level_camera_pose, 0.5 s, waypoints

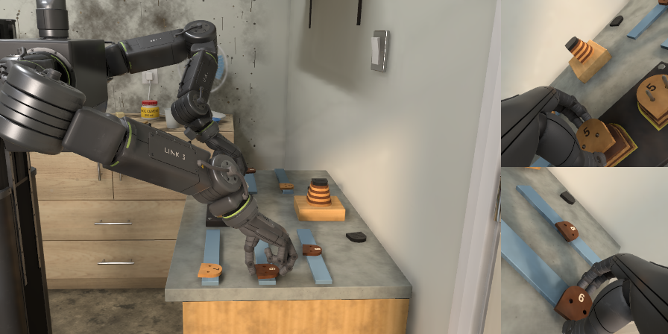R 39 407 775, 0 100 0, 99 -1 15, 40, tips 13 12 105, 20 64 105, 5 64 105, -9 34 56, -18 33 50. L -51 353 1148, -1 100 3, -100 -1 -4, 39, tips 13 -13 105, 20 -64 105, 5 -64 105, -8 -36 47, -18 -36 43. Base. Camera 423, 0 27 96, 100 -2 0
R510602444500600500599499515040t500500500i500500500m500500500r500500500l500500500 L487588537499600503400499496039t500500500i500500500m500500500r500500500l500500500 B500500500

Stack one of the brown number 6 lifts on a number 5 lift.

R510602444500600500599500515022t501512499i499494499m500495499r500500497l500500498 L487593537499600503400499496024t501487499i499507499m500506499r500501500
